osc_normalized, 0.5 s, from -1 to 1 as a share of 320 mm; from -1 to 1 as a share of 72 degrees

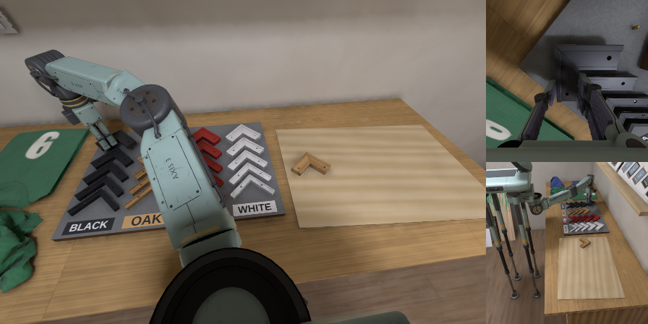R 787 397 62, 0 1 -100, -72 -69 0, 35. Base. Head -8 50. Camera 232 -11 526, 64 -9 -77, -14 -99 0

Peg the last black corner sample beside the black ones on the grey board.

[0.001, 0.001, -0.035, 0.000, 0.000, 0.000, 0.54, 0.000, 0.000, 0.000, 0.000, 0.000]
